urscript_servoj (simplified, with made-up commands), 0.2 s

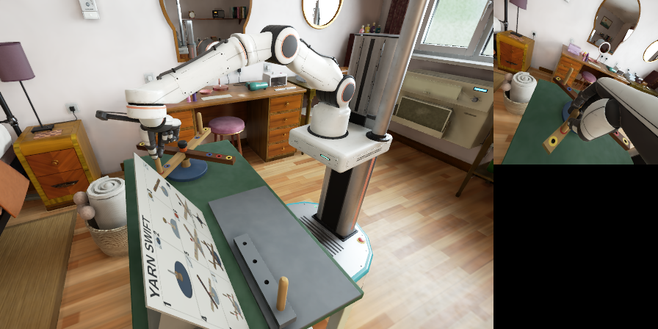R joints -1 54 55 -79 110 95, 744 -161 172, 7 -21 -98, -47 -87 16, 0, tips 24 58 174, 35 87 179, 8 68 173, -14 61 80, -31 59 72. Torso joints 539. Base. Camera 882 619 577, -47 -71 -53, -84 55 0
servoj([-0.0249, 0.9463, 0.9651, -1.3726, 1.9175, 1.6545])
rq_move(255)
set_thumb([0.024, 0.058, 0.174])
set_index([0.035, 0.087, 0.179])
set_middle([0.008, 0.068, 0.173])
set_ring([-0.014, 0.061, 0.080])
set_little([-0.031, 0.059, 0.072])
set_torso([0.539])
set_base([0.000, 0.000, 0.0000])

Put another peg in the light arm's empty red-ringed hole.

servoj([-0.0238, 0.9580, 0.9650, -1.3643, 1.9060, 1.6657])
set_thumb([0.025, 0.085, 0.162])
set_index([0.030, 0.062, 0.169])
set_middle([0.008, 0.068, 0.174])
set_ring([-0.015, 0.062, 0.079])
